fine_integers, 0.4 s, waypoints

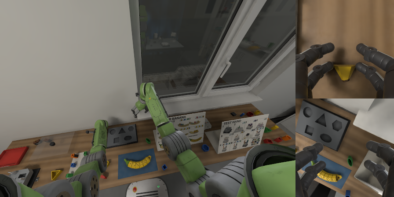R 556 9 307, 10 22 -97, 50 -85 -14, 69, tips 18 -42 147, 18 43 147, -18 42 146, -18 -43 146. L 506 426 25, -1 48 -87, 100 3 0, 35, tips 19 26 146, 18 -25 146, -18 -28 147, -18 28 146. Base. Camera 114 -6 921, 68 -7 -73, -10 -100 0
55594,939,30690,-28450,-7564,-2313,6929,1809,-4243,14675,1842,4286,14680,-1842,4239,14637,-1842,-4285,14649,50572,42579,2468,-19022,-19681,-4952,3462,1861,2585,14617,1842,-2477,14622,-1842,-2762,14660,-1842,2775,14646,0,0,0

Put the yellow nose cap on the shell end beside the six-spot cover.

55608,944,30681,-28451,-7564,-2313,7004,1810,-4263,14676,1842,4344,14673,-1842,4273,14639,-1842,-4256,14642,50563,42556,2764,-19022,-19681,-4953,2317,1861,2148,14557,1842,-1704,14433,-1842,-1813,14481,-1842,1929,14469,-2,12,0
